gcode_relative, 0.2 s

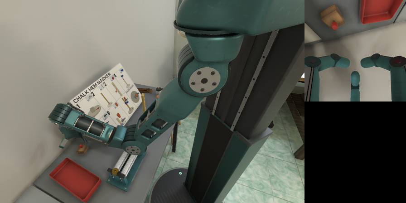R 509 -335 922, 54 -43 -72, 83 15 53, 25, tips 0 -21 137, 18 10 137, -18 10 137. Base. Camera 308 237 1462, -30 -71 -63, -90 43 -5

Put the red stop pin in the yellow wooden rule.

G91 G1 X-0.1 Y4.9 Z-8.8 A-0.2 B6.3 C4.9 S25.0
